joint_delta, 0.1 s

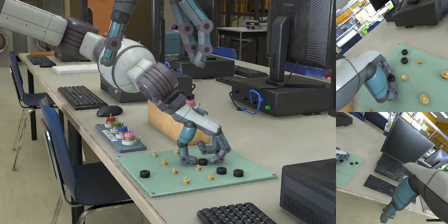R joints 83 90 -39 129 75 -72 41, 585 -420 342, 0 0 -100, 100 0 0, 119, tips 21 -14 152, 30 130 154, 6 130 155. L joints 97 30 -91 96 31 -65 74, 791 0 -1, 4 0 -100, -99 10 -3, 17, tips 24 -32 133, 26 -85 135, 9 -55 93. Torso joints 406. Base. Camera 459 -1159 428, 19 95 -23, 98 -20 1

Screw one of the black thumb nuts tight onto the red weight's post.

L500500500499501500499498t500498500i500504500m500500500 B500500500
